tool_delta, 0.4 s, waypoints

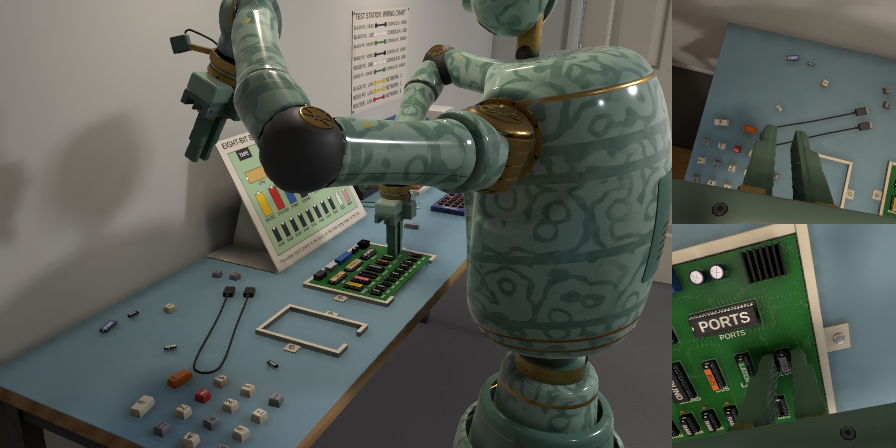R 131 551 1355, 3 100 -1, 48 0 88, 14. L -204 236 961, -42 90 9, 44 12 89, 14. Base. Camera 574, 0 34 94, 100 0 0

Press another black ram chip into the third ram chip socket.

R499500462 L500500501 B500500500
